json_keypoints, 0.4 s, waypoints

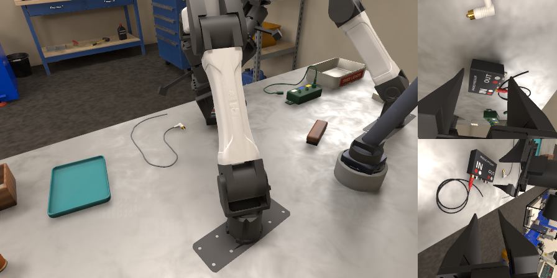R 465 -58 144, 0 72 -69, -7 69 72, 35. L 436 109 44, -17 -28 -94, 87 -50 0, 75. Camera -179 548 437, 67 -49 -56, -61 -79 -4
{"right": {"points": [464.6, -144.8, 227.5, 466.9, -77.4, 124.5, 463.2, -39.2, 164.2]}, "left": {"points": [455.6, 142.8, 157.5, 476.9, 84.9, 44.1, 394.6, 132.5, 44.2]}}

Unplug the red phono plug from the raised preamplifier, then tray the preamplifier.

{"right": {"points": [464.6, -144.8, 227.5, 466.9, -77.4, 124.5, 463.1, -39.2, 164.1]}, "left": {"points": [451.2, 135.8, 145.7, 471.5, 76.5, 32.9, 389.5, 124.4, 32.9]}}
